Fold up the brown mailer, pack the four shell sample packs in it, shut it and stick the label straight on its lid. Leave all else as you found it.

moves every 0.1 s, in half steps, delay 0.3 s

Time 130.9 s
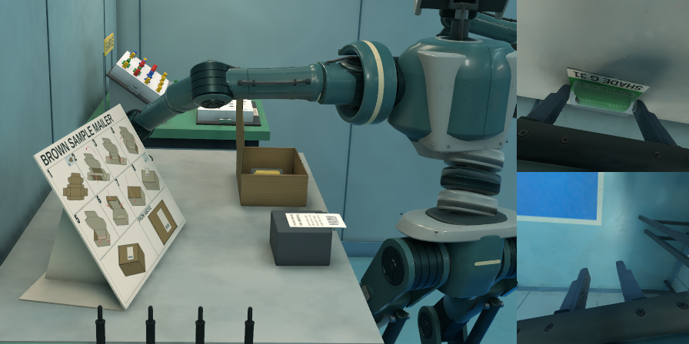C516 R633584768495599513406500467040e704547734 L397637670438579502496500400090e477559621

L500500500500500500497
hold
hold
hold
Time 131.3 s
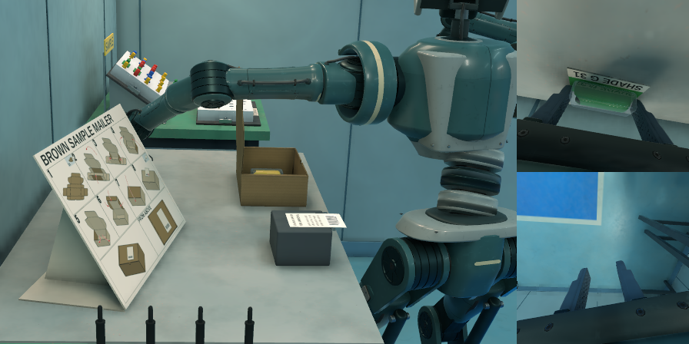C516 R633584768495599513406500467040e704547734 L397637670438579502496500400085e477559621

L500500500500500500497
L500500500500500500496
L500500500500500500508
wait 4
L500474500
L502446501
L509432502500504500500
L520430505500512500500
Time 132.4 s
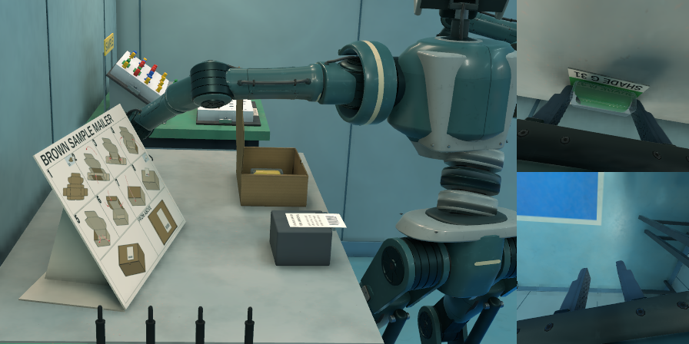C516 R633584768495599513406500467040e704547734 L397636670438579502496500400084e477559621

L535428507500520500500e516506442
L551424511500526500500e521508439
L561422513500530500500e522508442
L566420513500534500500e525514446
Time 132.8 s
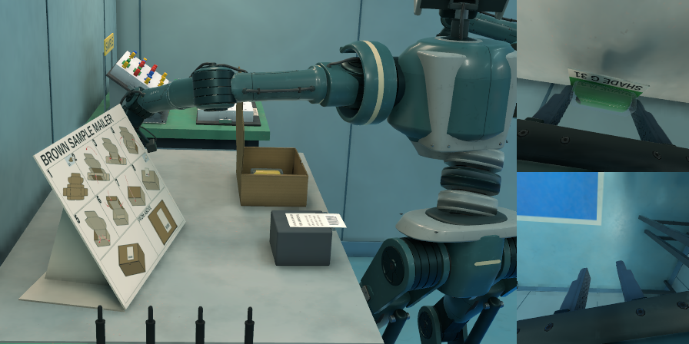C516 R633584768495599513406500467040e704547734 L400622671439579506490500400084e479560613

L566422513500536500500
L566422515500536500500
L568422515500536500500
L568424515499534498500
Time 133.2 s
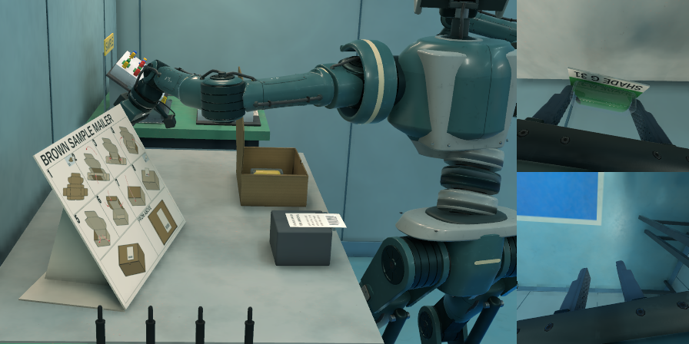C516 R634584768495599513406500467040e704547734 L414604674442579520467500405084e484562600

L570424514499534498500
L571422516500536500500
L570422514500536500500e499510504
L570422514499536498500
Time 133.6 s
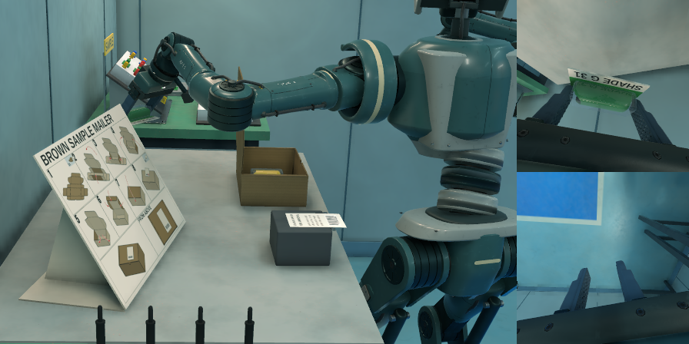C516 R634584768495599513406500467040e704547734 L428587677449579534444500417084e488564593

L571424516499536498500
L566428515499534498500
L542454510499522498500
hold
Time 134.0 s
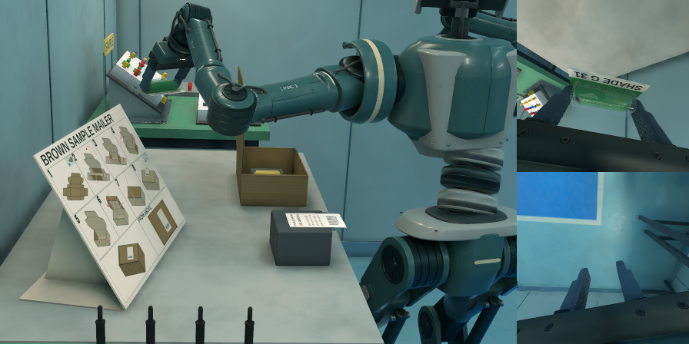C516 R633584768495599513406500467040e704546734 L443570680460579547424500435084e488565593

hold
L499500502500500500500
L501500502
B500498504
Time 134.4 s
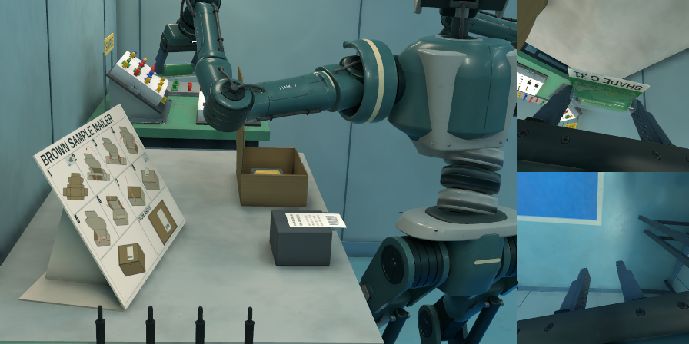C516 R633584768495599513406500467040e704547734 L451562681466579551416500445084e487564596

B501496511
B501493519
B502489527
B502486534
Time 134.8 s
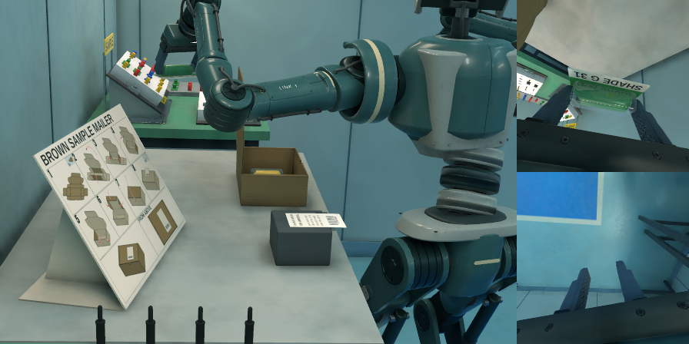C516 R633584768495599513406500466040e704547735 L451562680466579551417500445084e487564595

B503484541
B503481548
B504479554
B505476560
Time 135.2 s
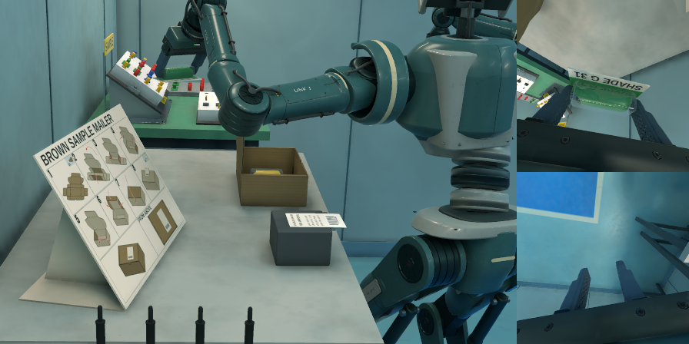C516 R626584772494599512409500458040e700547744 L452562668462579548422500437084e495564588

B505474565
B505473570
B506472574
B507470577
